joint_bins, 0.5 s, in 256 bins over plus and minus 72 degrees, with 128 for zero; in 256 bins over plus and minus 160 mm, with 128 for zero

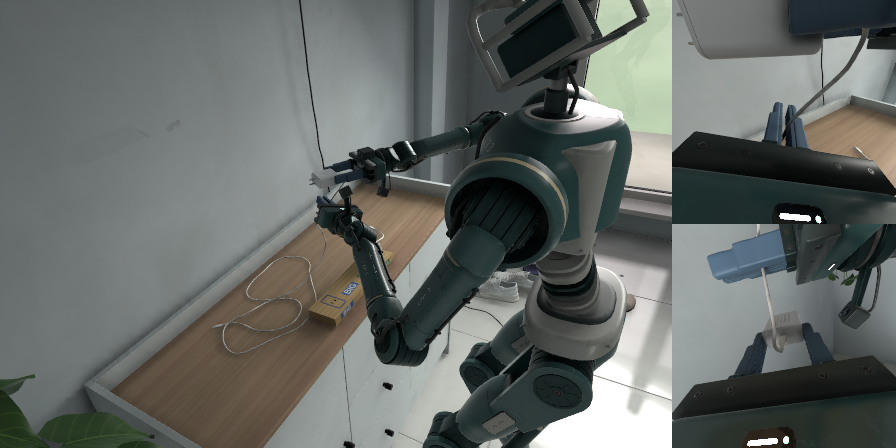R joints 60 48 -75 109 -145 -1 -147, 526 -22 308, 52 86 0, -86 52 -2, 50. L joints 25 14 -45 98 -23 -21 -149, 573 -28 221, 85 -53 2, -49 -81 -31, 7. Torso joints 401. Base. Camera -104 895 809, 49 -71 -50, -84 -53 -8

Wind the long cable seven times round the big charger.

131 129 124 128 180 127 182 93 151 154 108 133 121 124 128 19 129 128 128 128
